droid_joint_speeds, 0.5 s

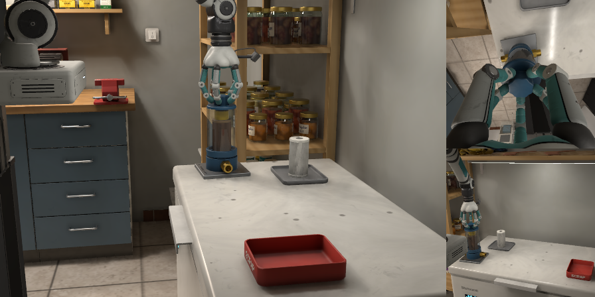R joints -15 27 109 0 45 164, 551 129 222, 0 0 -100, -86 -51 0, 41, tips 0 -28 147, 28 -9 146, 17 24 146, -16 22 147, -27 -9 147. Torso joints 818. Base. Camera 315 -1400 445, 15 96 -23, 99 -16 0

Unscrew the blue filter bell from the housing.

[0.00, 0.00, 0.00, -0.01, 0.00, -1.05, 0.86, 0.000, 0.061, -0.038, -0.080, 0.025, -0.057, -0.049, -0.067, -0.056, 0.047, -0.063, -0.059, 0.072, 0.024, -0.059, 0.000, 0.000, 0.000, 0.000]
